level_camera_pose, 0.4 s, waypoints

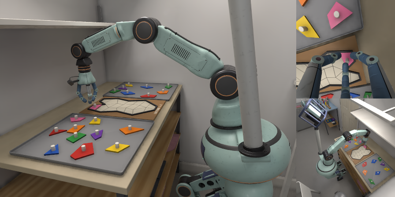R -318 333 980, 1 100 1, -42 0 91, 27, tips 0 -21 146, 18 11 146, -19 10 147. Base. Camera 404, -1 33 95, 100 4 0
R420583495501600501458500591027t500500500i500500500m500500500 B500500500

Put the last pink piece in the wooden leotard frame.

R410585472500600500421500561028
